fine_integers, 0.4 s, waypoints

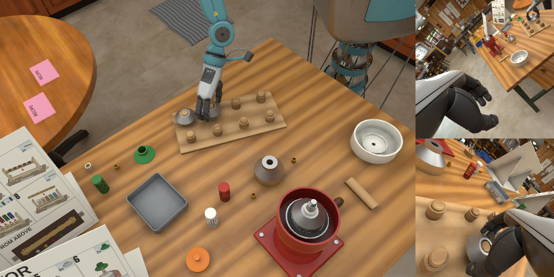R 230 -576 33, 1 -1 -100, 75 -66 1, 62, tips 15 9 125, 24 86 126, 7 84 126. L 475 262 336, 0 0 -100, -50 87 0, 28, tips 15 -26 124, 24 -68 125, 6 -68 125. Base. Camera 863 -625 788, -57 2 -82, 17 98 -10
22994,-57565,3335,28503,12943,74,6152,1524,854,12452,2390,8564,12569,651,8448,12563,47458,26170,33641,8134,-30298,19,2752,1526,-2559,12440,2416,-6783,12504,647,-6838,12512,0,0,0

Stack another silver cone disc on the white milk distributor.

23764,-57307,9093,28545,13120,77,5827,1514,931,12453,2424,8566,12565,652,8302,12530,47454,26192,33600,8129,-30290,34,2752,1526,-2558,12439,2416,-6783,12504,647,-6838,12512,2,2,1
